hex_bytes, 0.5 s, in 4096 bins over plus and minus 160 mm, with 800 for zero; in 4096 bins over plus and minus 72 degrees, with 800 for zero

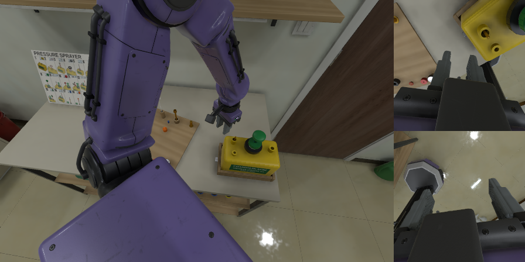R 652 282 -250, 0 100 0, 67 0 -74, 94. L 103 515 366, 1 100 0, 57 0 -82, 29. Base. Head 48 56. Camera 746, 0 83 56, 100 0 0

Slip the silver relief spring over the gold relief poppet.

8008008008008008000004F34069B08027F65E8AFC800800800800800
